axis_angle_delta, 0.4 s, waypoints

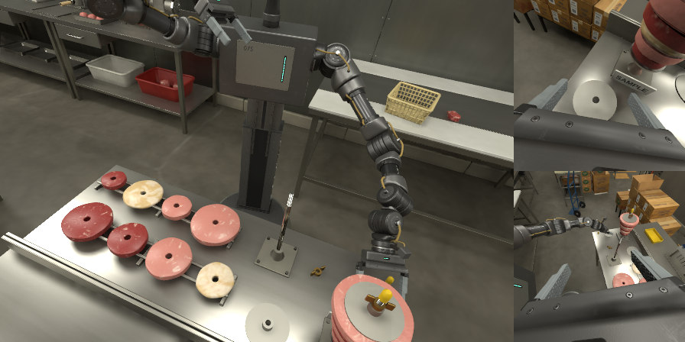R 397 -47 590, 35 74 -57, 94 -29 20, 110. L 762 482 72, 76 6 -64, 9 -100 0, 110. Base. Camera 1206 141 841, -75 -8 -66, -19 98 9

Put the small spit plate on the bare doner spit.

right position: 0.0 0.0 0.0
left position: 0.1 0.0 -4.7; rotation: -0.46 -0.37 0.81 0.1
